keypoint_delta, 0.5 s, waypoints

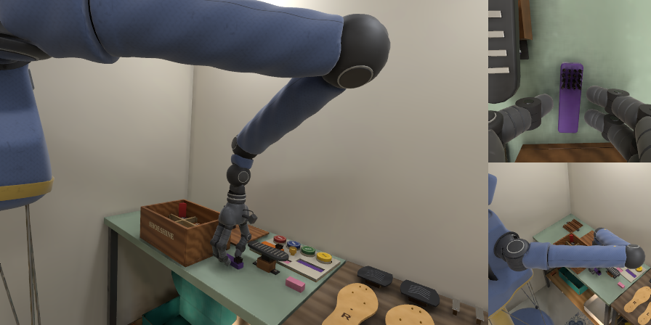R -13 394 794, -2 100 -2, -71 -3 -71, 38, tips 0 -31 177, 15 29 178, -15 29 178. Base. Camera 421, 1 11 99, 100 -7 0

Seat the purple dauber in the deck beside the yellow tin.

R500503500487499487513500512t500512500i500488500m500488500 B500500500
